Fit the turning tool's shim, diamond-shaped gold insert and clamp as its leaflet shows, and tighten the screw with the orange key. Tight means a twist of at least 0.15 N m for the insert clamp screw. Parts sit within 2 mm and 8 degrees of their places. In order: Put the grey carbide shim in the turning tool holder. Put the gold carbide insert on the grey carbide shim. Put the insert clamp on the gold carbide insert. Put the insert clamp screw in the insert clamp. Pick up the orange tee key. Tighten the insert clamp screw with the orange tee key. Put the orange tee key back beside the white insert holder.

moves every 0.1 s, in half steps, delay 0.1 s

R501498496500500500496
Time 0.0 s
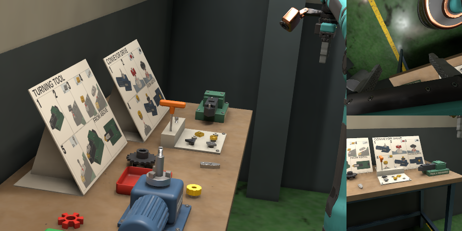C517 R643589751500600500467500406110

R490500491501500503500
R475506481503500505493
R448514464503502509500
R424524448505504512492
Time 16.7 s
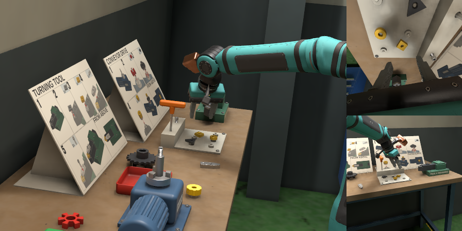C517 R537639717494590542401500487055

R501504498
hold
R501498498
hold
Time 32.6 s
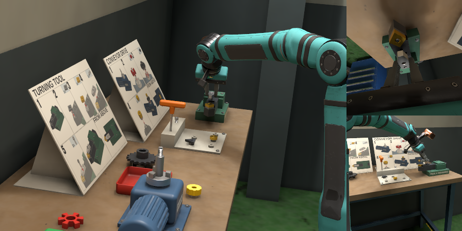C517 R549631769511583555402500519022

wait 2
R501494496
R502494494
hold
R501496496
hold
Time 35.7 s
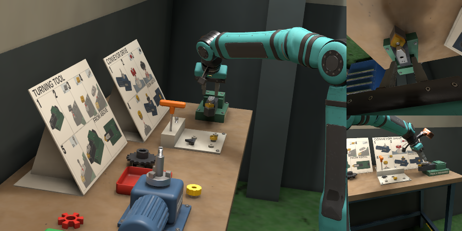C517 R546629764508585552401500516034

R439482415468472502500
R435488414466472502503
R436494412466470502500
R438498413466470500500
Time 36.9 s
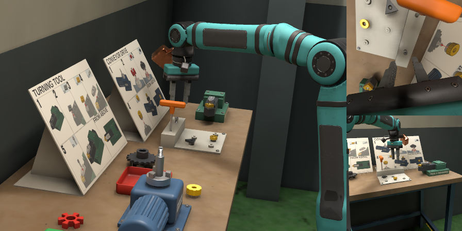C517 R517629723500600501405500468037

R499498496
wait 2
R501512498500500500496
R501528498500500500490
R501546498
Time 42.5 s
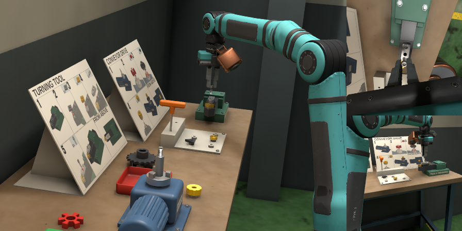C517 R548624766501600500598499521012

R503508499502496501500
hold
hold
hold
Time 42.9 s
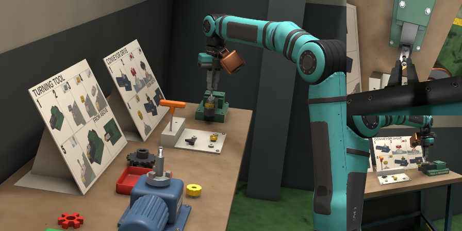C517 R548626767501600501597498524012

R501500496
R501502496500498500500
R501506496
R503510497
R503514497
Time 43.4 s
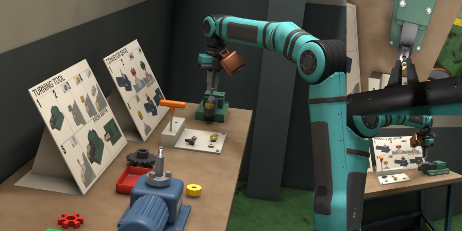C517 R549627766501600501597498525012

R501514498
R501514498
R501514498
R501514496
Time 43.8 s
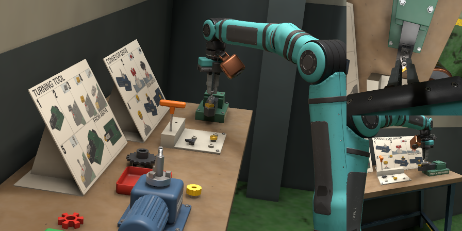C517 R549630766501600501597498525012

R501512496
R501508498
R501504498
R501502498
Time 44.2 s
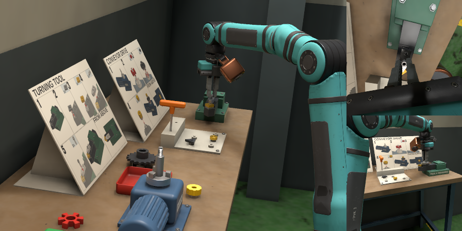C517 R549633766501600501597498525012

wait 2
R501500498500542500500
R501498498500584500500
R501498498500614500500
R501498498499618502500
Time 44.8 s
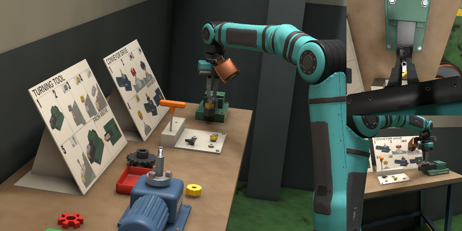C517 R549633766502600500600498502012

R501498498499618502500
R501498498499618502500
R501498498502616501500
R501498498502616501500
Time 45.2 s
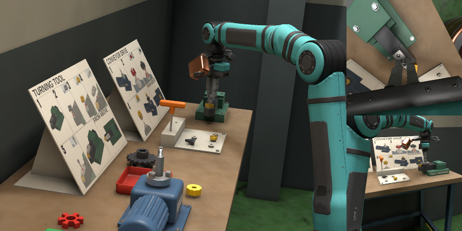C517 R549633766502600498573498432012

R501498498502616501500
R501498498502618501500
R501498498502618501500
R501498498502618501500
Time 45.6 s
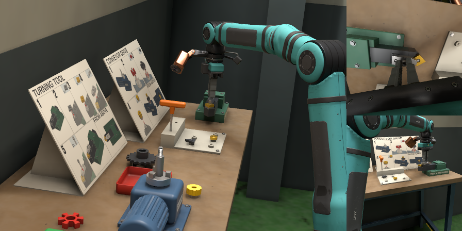C517 R549633766501600498507498400012

R501498498502618501500
R501498498502616501500
R501498498502616501500
R501498498502616501500
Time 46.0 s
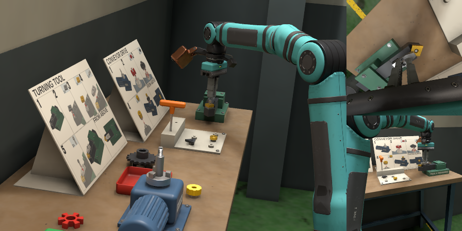C517 R549633766499600498436498424012

R501498498502618501500
R501498498501618498500
R501498498501618498500
R501498498500616500500
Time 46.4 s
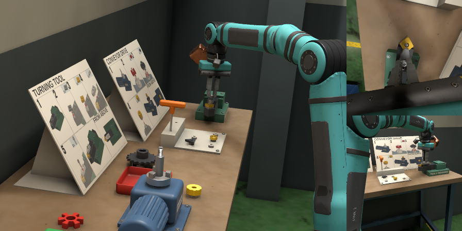C517 R549633766498600500401498489012

R501498498500616500500
R501498498500618500500
R501498496501618498500
R501498496501618498500
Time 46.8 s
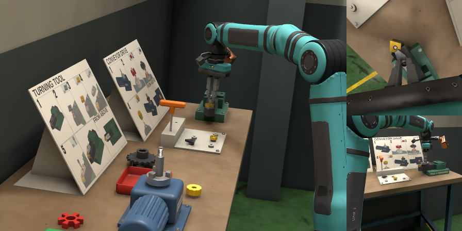C517 R549633766498600501421498561012

R501498496500616500500
R501498498499616502500
R501498498500616500500
R501498498498610499500
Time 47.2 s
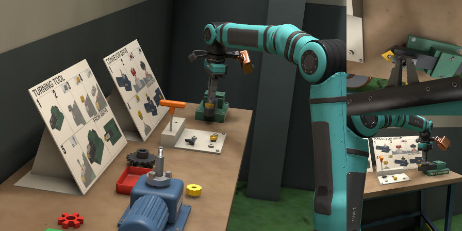C517 R549633766499600502484498599012

R501498498498576499500
hold
hold
hold
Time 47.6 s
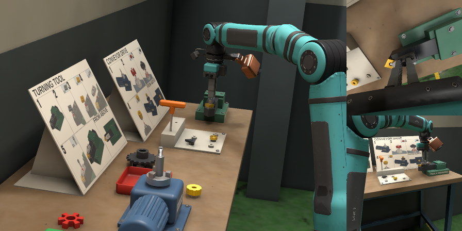C517 R549633766501600501536499593012

hold
R501498498502500501510
hold
hold
hold
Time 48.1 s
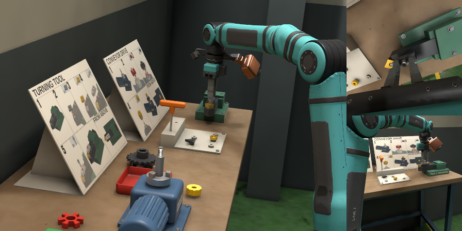C517 R549633767501600502536498593022

R501490496
R501480496
R498464493501500503503
R494450487505500504500
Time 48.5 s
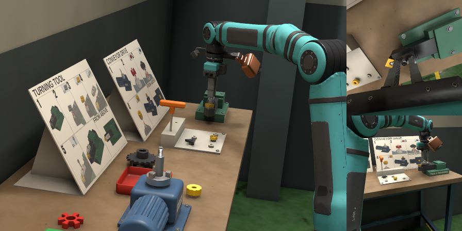C517 R549632766501600502536498593022

R484442472514498509503
R472446455525496514500
R462452442532494519503
R458458436535494522500
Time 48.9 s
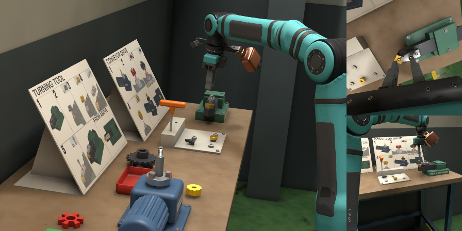C517 R545622761494599512535491593030

R456462435534494524503
R456464435534494526500
R455468431531494527503
R451470423529494526500
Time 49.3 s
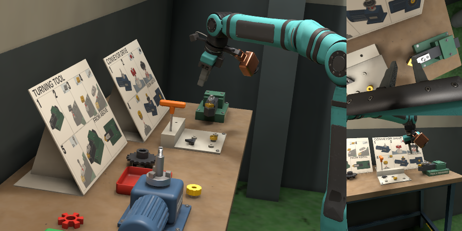C517 R537616749479592532534476591036

R448474412522492522504
R443480402508490513500
R445488398493490502500
R452498401480492489500
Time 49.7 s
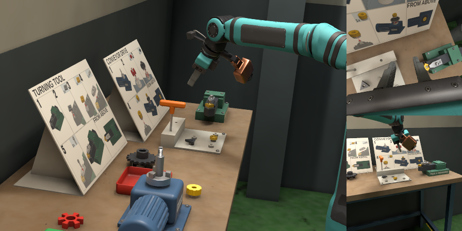C517 R527612733466585540532470590040

R459502407473492481504
R464508415468492475500
R468510418466492474500
R469514421467494473500
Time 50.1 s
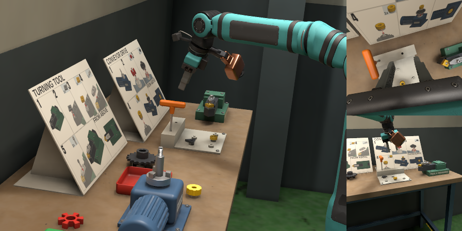C517 R519613716476594525525481595044

R471516421469494471500
R471518426472494470500
R478518436475496473500
R484512453481496481500
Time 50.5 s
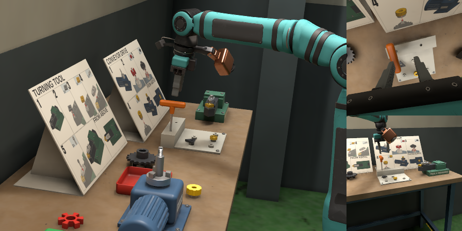C517 R514616702493600507520495598044

R493508470489498490500
hold
hold
R501498498
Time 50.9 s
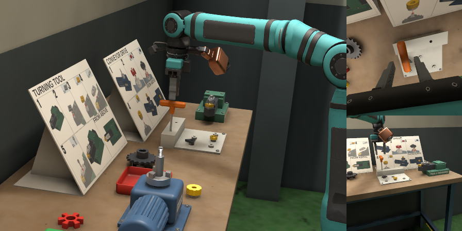C517 R512618698500600500519500598044

hold
hold
R501508498500500500497
R500520500501500498491
R498540499
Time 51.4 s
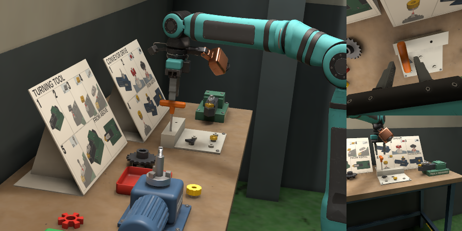C517 R512619698500600500519500598036

R498554499
R500556500
R500548500500500500497
R503536499
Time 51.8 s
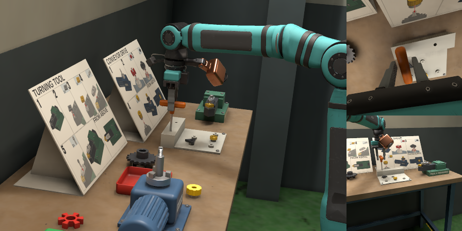C517 R512628698501600500519500598032

R503526499
R503516499
R501510498
hold
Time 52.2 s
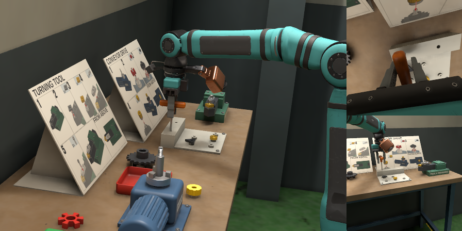C517 R512633698501600500519500598032

hold
hold
R503496499500500500468
hold
hold
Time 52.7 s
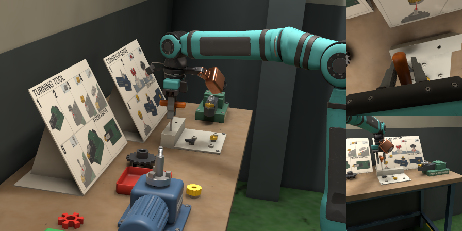C517 R512634698501600500519500598024

R501498498
hold
R501492498
R501484498
R501466498
R501448498
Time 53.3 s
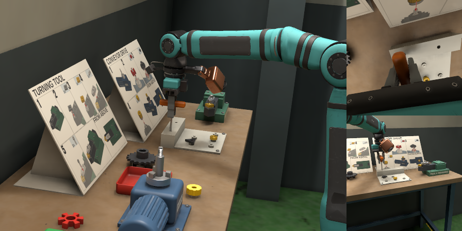C517 R512633698501600500519500598019

R503434499
R503432499
R503446499
R501462498
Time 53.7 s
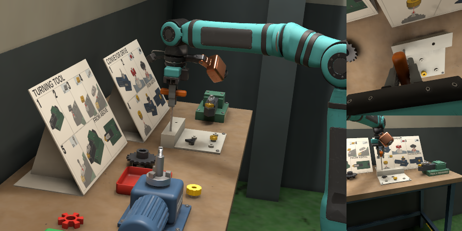C517 R512623698501600500519500598019

hold
R501490498
hold
hold
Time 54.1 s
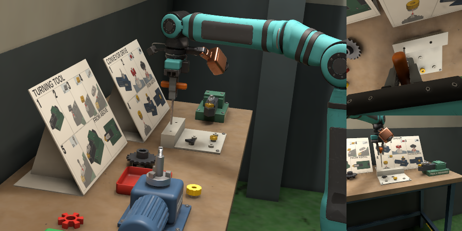C517 R512618698501600500519500598019

R505494504500486500500
R511490512500468500500
R517484524500444500500
R521480534500426500500
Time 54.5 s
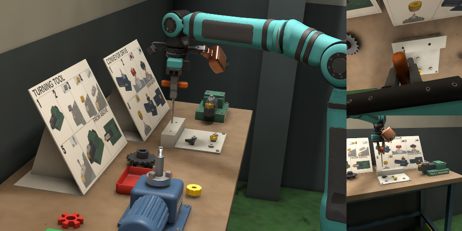C517 R513617700501600500506500600019

R523480539500416500500
R523480539500414500500
R525480540502414501500
R524480537502414501500
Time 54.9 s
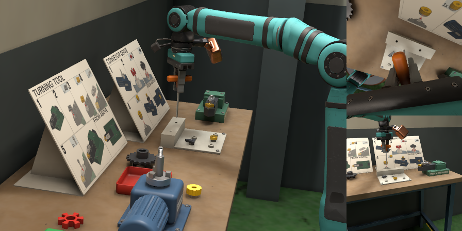C517 R517614707501600499454501589019

R524482537502414501500
R524482537502414501500
R525484540502414501500
R525484540500414500500
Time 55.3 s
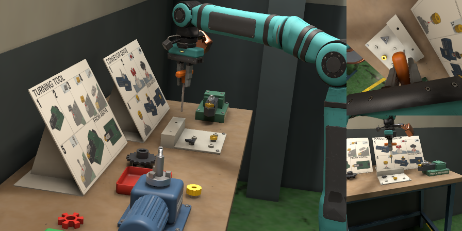C517 R521611715501600500414500551019

R523484539500412500500
R523484539500412500500
R524484537502414501500
R526486538502414501500
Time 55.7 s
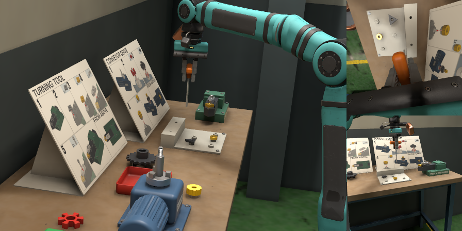C517 R525609723501600500400501496019

R524486537499414502500
R524488537500414500500
R523488539500414500500
R524488537500414500500
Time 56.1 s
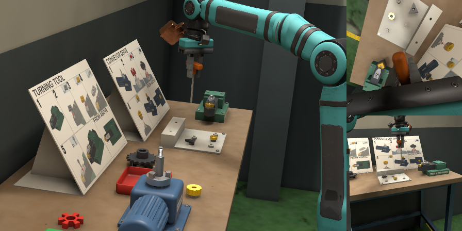C517 R529607730500600500417500444019

R526488538500414500500
R524490537500414500500
R523490539500414500500
R523490539500414500500
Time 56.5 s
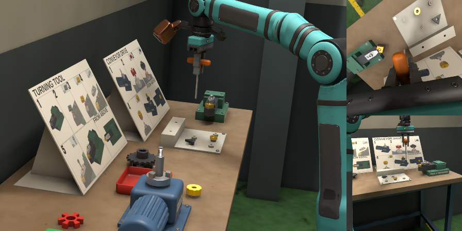C517 R533605738500600500460500408019

R524492537500412500500
R526492538500412500500
R524492537500414500500
R523494539500414500500
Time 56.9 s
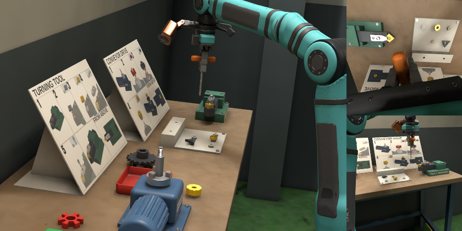C517 R537604745499600500516500401019

R523496539501414498500
R524494537501414498500
R526494538501414498500
R524496537500414500500
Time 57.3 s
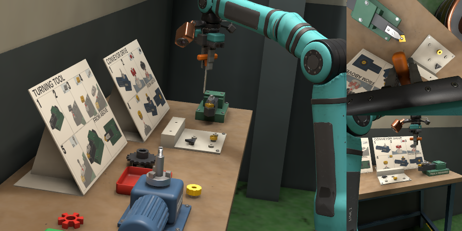C517 R541604753500600500566500425019

R523498539500412500500
R524498537500412500500
R526498538501414498500
R524500537501416498500
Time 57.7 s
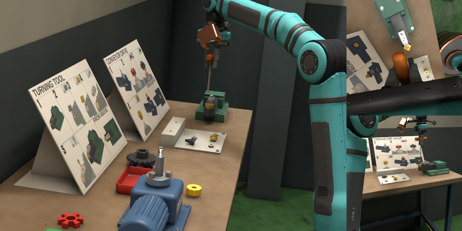C517 R545604761499600499596501472019

R519508531501430498500
R514514521501448498500
R510514509503472499500
R506512502500488500500
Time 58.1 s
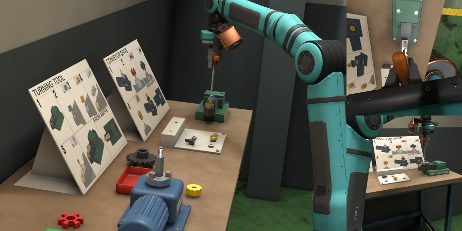C517 R548606766500600499599500514019

R503506499
R501502498500500500500
hold
hold
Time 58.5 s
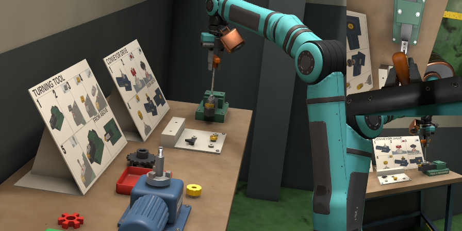C517 R549608767500600499599500516019

hold
R501500496500498500500
R501502496
R501504496
R501504496
